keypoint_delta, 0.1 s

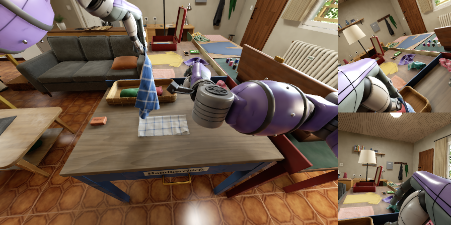R 58 214 383, -32 64 70, 45 -54 71, 34, tips 15 22 124, 21 71 125, 4 71 126, -13 71 122. L -84 109 395, 20 96 21, -25 26 -93, 0, tips 13 -40 125, 20 -50 126, 4 -48 125, -13 -47 122. Base. Head -5 45. Camera 1265, 0 71 71, 100 0 0

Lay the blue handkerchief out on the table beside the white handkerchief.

R502517489488486509499491505t500500500i500501500m500500500r500500500 Lt504479492i499513495m500505497r500500500 B500500500 E500501
